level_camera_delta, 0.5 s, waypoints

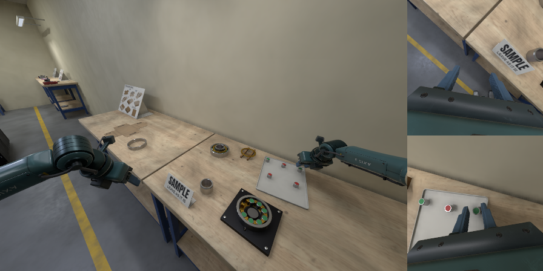R 497 465 522, 9 84 53, 99 0 -17, 27. L -266 366 329, 8 90 43, 99 -1 -16, 68. Base. Head -1 29. Camera 515, 0 49 87, 100 0 0

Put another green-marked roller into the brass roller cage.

R500517500500500500503 B500500500
